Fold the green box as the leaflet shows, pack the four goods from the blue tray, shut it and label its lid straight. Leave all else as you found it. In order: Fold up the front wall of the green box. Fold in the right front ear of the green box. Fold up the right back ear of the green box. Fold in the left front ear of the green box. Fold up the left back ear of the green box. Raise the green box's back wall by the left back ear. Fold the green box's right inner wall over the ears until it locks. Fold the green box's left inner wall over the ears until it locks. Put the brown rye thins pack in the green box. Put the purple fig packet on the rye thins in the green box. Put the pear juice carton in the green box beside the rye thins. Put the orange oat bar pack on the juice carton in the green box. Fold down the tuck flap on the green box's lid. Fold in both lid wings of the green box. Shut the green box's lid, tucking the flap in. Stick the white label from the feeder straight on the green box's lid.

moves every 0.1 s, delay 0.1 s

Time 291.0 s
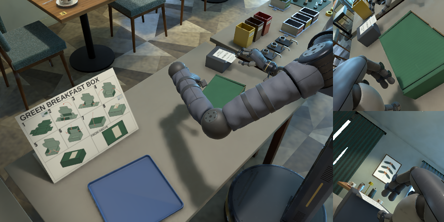C546 R592749579429547553462412528023t515528624i524566625m506567625r490540566l478539559e699700545 L524734496499600500446500416032t515476624i524430625m506429625r490460566l478460559e535678403

R488501509t500504500i500495500m500495500r500500501l501500500
R490500507r500500501
Ri500497500m500496500r500500501
R498500501t500503500i500495500m500495500
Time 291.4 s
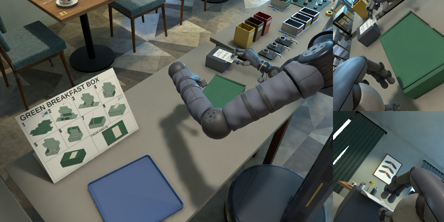C546 R586750582429547553462412528014t515532624i524562625m506562625r490540566l479539559e693702546 L524734496499600500446500416032t515476624i524430625m506429625r490460566l478460559e535678403

Rt500504500m500495500
Rt500504500i500496500m500495500
R501500500t500504500i500495500m500495500
Rt500504500i500495500m500495500
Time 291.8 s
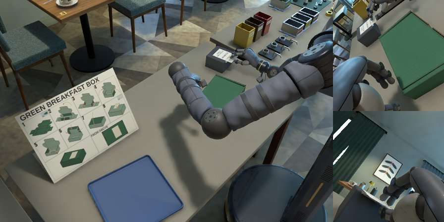C546 R586750583429547553462412528006t515536624i524557625m506557625r490540566l479539559e693702546 L524734496499600500446500416032t515476624i524430625m506429625r490460566l478460559e535678403

Rt500504500i500495500m500495500
Rt500501500i500499500m500499500
Rt500505498i499498499m500498498r500500499
Rt501510496i499496498m499496497r500500497l500500497
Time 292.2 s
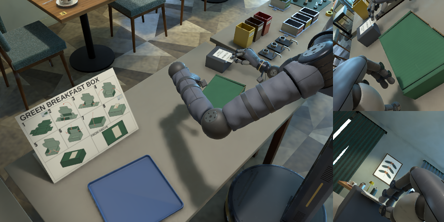C546 R586750583429547553462412528001t515537625i524553626m507553626r490540566l479539559e693702546 L524734496499600500446500416032t515476624i524430625m506429625r490460566l478460559e535678403

R500499500t501511496i498495498m499495497
R500494500m499494497r500500497
R500487500i499494498r500500497l501501498
R501481500i499494498l501501498
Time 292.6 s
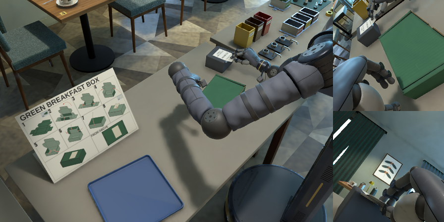C546 R586749583429547553462412528000t515541624i523553625m506553625r490540563l479539557e693702546 L524735496499600500446500416032t515476624i524430625m506429625r490460566l478460559e535678403

R501475499r500500497l501501498
R501469499499500499500r500500497l500500498
R499465498l500500498
R497466490r500501497l500500498
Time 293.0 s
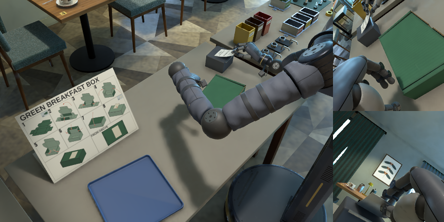C546 R586739583430548552461412529000t515541623i523552625m506552625r490540560l479541554e699699548 L524734496499600500446500416032t515476624i524430625m506429625r490460566l478460559e535678403

R495471479500499500500
R493482468
R491493461501499502500r500501499l500501499
R489500457502498502500
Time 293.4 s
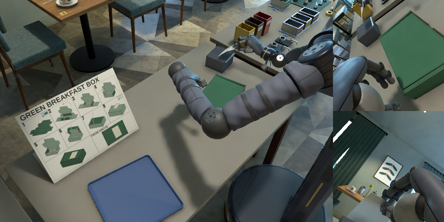C546 R584727577430549552461413529000t515541623i523552625m506552625r490541557l479541552e703698545 L524735496499600500446500416032t515476624i524430625m506429625r490460566l478460559e535678403

R489501457502498502500
R489501457501499503500r499501499
R490502457501499503500
R490502457502498502500
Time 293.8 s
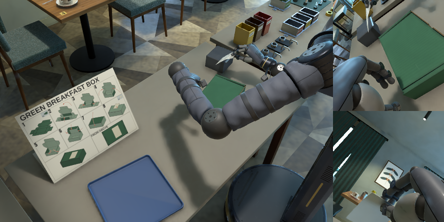C546 R579727556427545551463411526000t515541623i523552625m506552625r490542556l478542551e699704536 L524734496499600500446500416032t515476624i524430625m506429625r490460566l478460559e535678403

R490502457502498502500
R489501458501498502500
R489501458501498502500
R490501457501498502500
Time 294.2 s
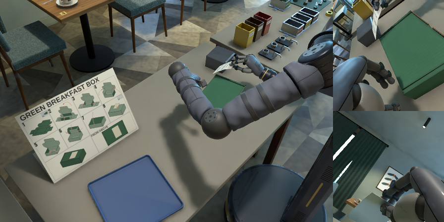C546 R574728537425542551465409523000t515541623i523552625m506552625r490542556l478542551e695709527 L524734496499600500446500416032t515476624i524430625m506429625r490460566l478460559e535678403

R490502457501498502500e487508474
R491501461501499502500
R492501467501499502500t500507498r500501500
R495501480
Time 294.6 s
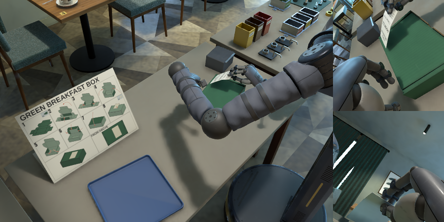C546 R570728519422539550468408521000t515541623i523552625m506552625r490542556l478542551e689712516 L524734496499600500446500416032t515476624i524430625m506429625r490460566l478460559e535678403

hold
hold
hold
hold
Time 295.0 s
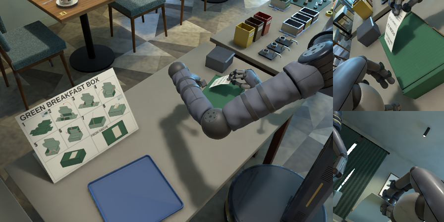C546 R569728514422538549468407520000t515541624i523552625m506552625r490543556l478542551e687713514 L524734496499600500446500416032t515476624i524430625m506429625r490460566l478460559e535678403

hold
R499509500
R498517500
R499517499500500499500
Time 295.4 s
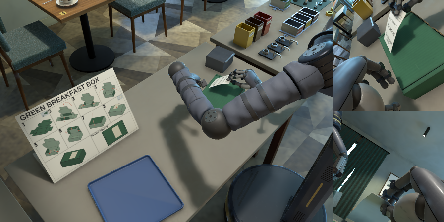C546 R568730514422538549469407520000t515541624i523552625m506552625r490543556l478542551e686713514 L524734496499600500446500416032t515476624i524430625m506429625r490460566l478460559e535678403

R501513498499500497500
R503512497497500495500
R505511497496500494500
R505511497495500492500
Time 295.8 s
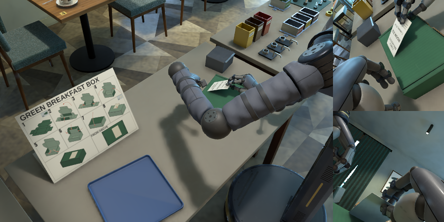C546 R569736513423541549465409522000t515541624i523552625m506552625r490543556l478542551e685713513 L524735496499600500446500416032t515476624i524430625m506429625r490460566l478460559e535678403

R504512498495500491500
R503513498495500492500
R502511498495500493500
R502507499
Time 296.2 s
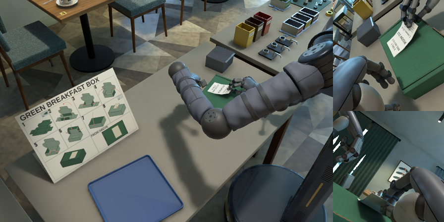C546 R571742512429554545455416529000t515541624i523552625m506552625r490543556l478542551e688713511 L524734496499600500446500416032t515476624i524430625m506429625r490460566l478460559e535678403

hold
hold
hold
Rt501514494i498491496m500492496 L511502511
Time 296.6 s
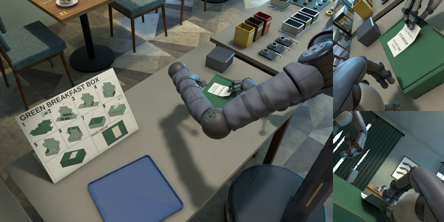C546 R571744512431557544452418531000t515541624i523552625m506552625r490543556l478542551e689713510 L524734496499600500446500416032t515476624i524430625m506429625r490460566l478460559e535678403

Rt502523490i497487494m499488494 L523504524
Rt502523489m499488493 L532506533
Rt502524489i497487494m499488493 L535505537500499500500
Rm501488493 L537506538
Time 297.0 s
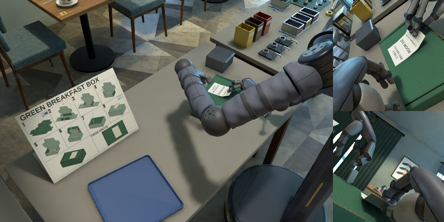C546 R571744512431557544452418531000t515541623i523551625m504552625r490543556l478542551e689713510 L532736504500600500446500416032t515476624i524430625m506429625r490460566l478460559e536680409

L537506537
Rm502488493 L535510534
L530514529
L518518517e508507517
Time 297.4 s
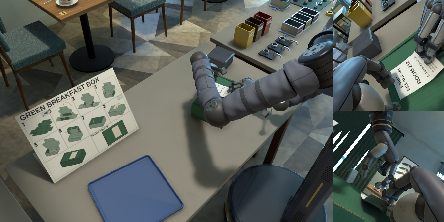C546 R571744512431557544452418531000t516541623i525551625m507551624r490543556l478542551e689713510 L548739520500600500446500416032t515476624i524430625m506429625r490460566l478460559e539685423

L507520505
L501517499
Rt501518492i496490495m498491495 L500513499
Rt500506498i499497499m499497499 L500512499
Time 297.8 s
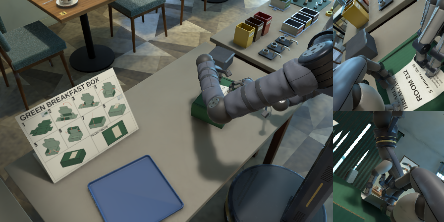C546 R571744512431557544452418531000t516541623i525551625m507551624r490543556l478542551e689713510 L553746525500600500447500415032t515477624i524430625m506429625r490460566l478460559e542688428

R499500500t500499500i500501500m500501500 L499514498
R499499501t500498500i501502500m501502500 L499515498
Rt500497500i500503500m501503500 Lm500499501
R499499501t500496500i500504500m501504500
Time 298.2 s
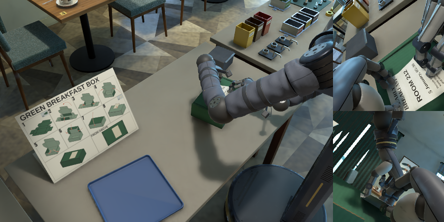C546 R571743512430557544452418531000t515539624i525553625m507553625r490543556l478542551e689713510 L553747525499600500447500415033t515478624i524430625m506431625r490460566l478460559e543688428

Rt500490500i500510500m500510500r500499502l500499501 Lt500493499i500502500m500502500r500500498
R499499501t500489500i500509500r500498506l501498505 Lt501488498i499504499m500504499r500500497l501500497
R499499501t500490499i499507500r500499504l500499504 Lt501485497i499506499m500505499
Rt500493500r500499503l500499503 Lr500500497
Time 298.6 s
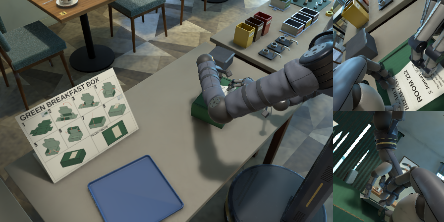C546 R571743512430557544452418531016t515530624i525561625m507561625r490542558l478540553e689713510 L553747525499600500447500416032t515478624i524431625m506432624r490460565l478460558e542688428

Rm499501500r500500502l500500502 Lt500487498i500503500r500500497l501500498
R502499499t500498500 Lt500491499i500501500m500499500l501499498
R505499498r500500502l501500502 Lt500496500i500499501m500498501r500500497l500500498
R507500496t499500500r500500502 Lt499500501i500497501m500497501l500500498
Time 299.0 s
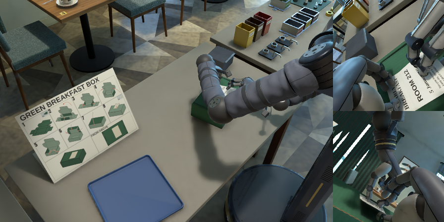C546 R571743512430557544452418531024t516525624i524564625m506564625r490541562l478540557e689713510 L553747525499600500446500416021t516471623i523435624m506436624r490460561l479460555e543688428

R509500494t498501500r500500502l500500502 Lt499501501m500497501r500499498l500499498
R511499493t498501500r500500502 Lt499502501i500496501m500496501l500499500
R508499496t500504500 Lt499503501r500499501l500500502
Rr500499501 Lt499504501r500500502
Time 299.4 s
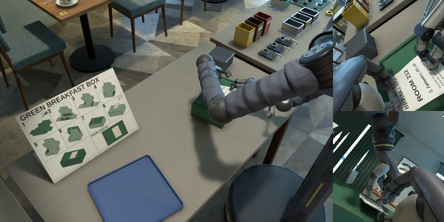C546 R574743510430557544452418530024t515525624i524564625m506564625r490541564l478540558e692712509 L553747525499600501446500416021t516470623i523435624m506434624r490460559l479459553e543688428

R499501501r500499501l501499501 Li501496501r500500503l500501503
Lt499504501m500497501
Rt500501500 Lr500500502
Lt499505501r500500502l501500501
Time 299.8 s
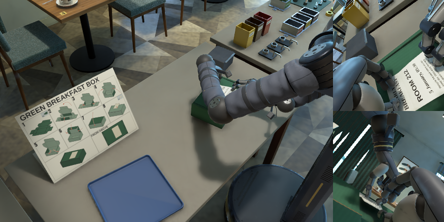C546 R576742509430557544452418531020t515529624i524564625m506564625r490540566l479539560e693712509 L553747525499600501447500415022t516471623i523435624m506433624r490459562l478460557e543688428

hold
R497501502500500499500 Li501495501l501500501
R497501503
R497501503
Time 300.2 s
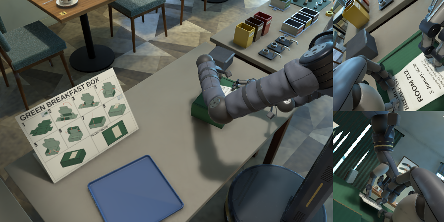C546 R575743509431557544451418530019t515530624i524564625m506564625r490540566l479539560e693712509 L553747525499600501447500415022t516471622i523435624m506433624r490459564l479460558e543688428

Lr500500501
hold
hold
R508498495
R518495490 L499512497
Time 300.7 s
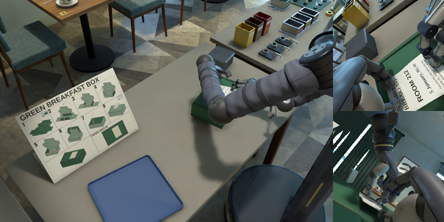C546 R575743510431557544451418530019t515530624i524564625m506564625r490540566l479539560e692712509 L553747525499600501447500415022t516471622i523435624m506433624r490459565l479460558e543688428

R526493491e523491496 L499506497
R529491497t500495500i500505500m500505500 L501499496
R533490509t500486500i500513500m500514500 L507494493
R537489521t500479500i500521500m500521500 L514491490t500502501
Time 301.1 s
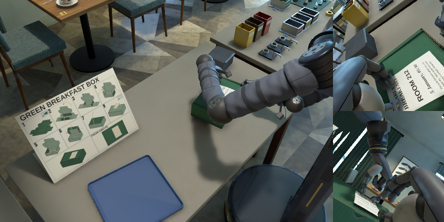C546 R585740506431558544451418531021t515529624i524565625m506565625r490540566l479539560e701708508 L553747524500600500447500415028t515474623i524432625m506432624r490459565l479460558e542688427

R539489527t500474500i500525500m500525500 L520494487t500502501m500499501r500500501l500500502
R540489528t500476500i500526500m500526500 L521501486
R539489529t500479499i500521499m500521500 L514508491m500499500l500501501
R537489528t500487498m500513500 L504512497
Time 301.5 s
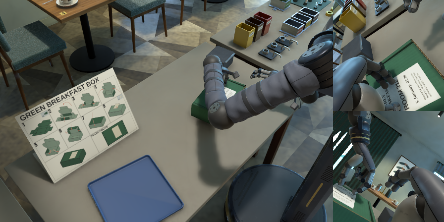C546 R602735516431558543451418531077t515501625i524594626m506594625r490540566l479539560e716699520 L561745519500600500446500416032t515477624i524430625m506430626r490459565l479460559e543689422

R532490525 L500512500
R527492521 L499510500t500499500
R516496512 L499511499
R504500505
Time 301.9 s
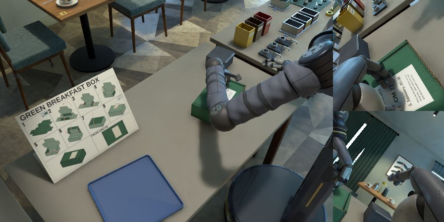C546 R617730527431557543451418530096t515489623i524606624m506606625r490540566l479539560e725686533 L562747519499600500447500415034t516479624i524430625m506430625r490459566l479461559e544690422

Lt499497500m500499501
L499510498i500499501
L499504498t499496500
L501497498
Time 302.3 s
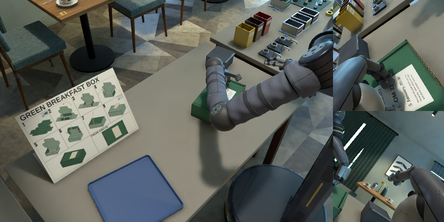C546 R618730528431557544451418530096t515488623i524606624m506606625r490540566l479539560e726685533 L562747519499600500447500415034t516478624i524430625m506430625r490459566l479461559e544690422

L508493494t499497500
L515491490t500501500
L519497487
L518503489
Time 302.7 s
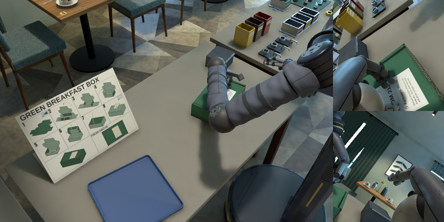C546 R617730528431558544451418531096t515488623i524606624m506606625r490540566l479539560e726686533 L565745517500600500446500416031t515475625i524429626m506429626r490459566l479461559e543690419

L511509494
L504513498
L500512500
L499511499
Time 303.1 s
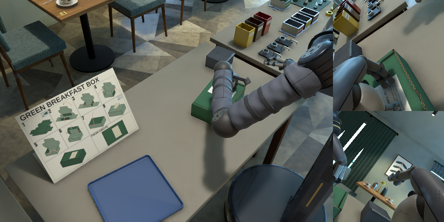C546 R618730528431558544451418531096t515488623i524606624m506606625r490540566l479539560e726685533 L570747514500600501447500415032t515477625i524430626m506430625r490459566l479461559e545692416

Li500499500
hold
hold
hold
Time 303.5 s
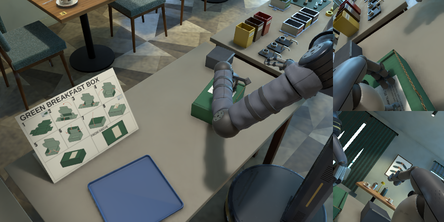C546 R618730528431557544451418530096t515488623i524606624m506606625r490540566l479539560e726685533 L570747514500600501447500415032t515477624i524430626m506430625r490459566l479461559e545692417

L499504498i499499500
L497497497t500503500i499494499m500494500
L492488489t500514500i499484499m501484500
L486480479t500521500i500479500m500476500
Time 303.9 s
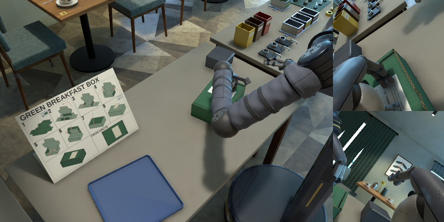C546 R618730528431557544451418531096t515488623i524606624m506606625r490540566l479539560e726686533 L570747513500600500446500416034t515477624i523429625m506428625r490459566l479461559e545692416

L481477468t500525500i501476501m500475500
L476478462t500524498i501482500m500478500
L473480460e488475460
L472481460i500494499m500494500
